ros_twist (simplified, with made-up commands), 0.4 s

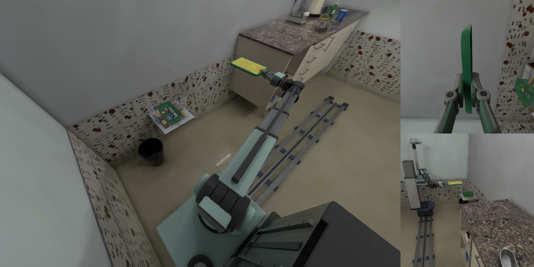R 436 -756 471, 100 7 5, 5 0 -100, 9. Base. Camera 12 122 976, 47 -39 -80, -64 -77 0

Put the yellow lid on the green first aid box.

twist: {linear: {x: 0.021, y: 0.037, z: -0.023}, angular: {x: 0.00, y: 0.00, z: 0.00}}
gripper: {position: 0.000}
cmd_vel: {linear: {x: 0.000, y: 0.000}, angular: {z: 0.000}}
